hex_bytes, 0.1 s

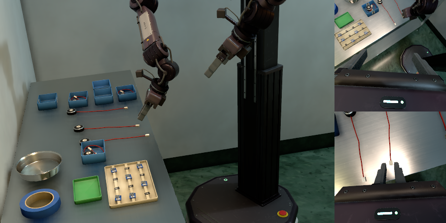R -149 746 1595, -55 83 2, 3 0 100, 18. L 118 477 1338, -54 79 30, 48 -1 88, 110. Base. Camera 792, -3 42 91, 100 7 0

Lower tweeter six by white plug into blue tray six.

80E7FD8688177F67F5D65800800800800800800000800800800
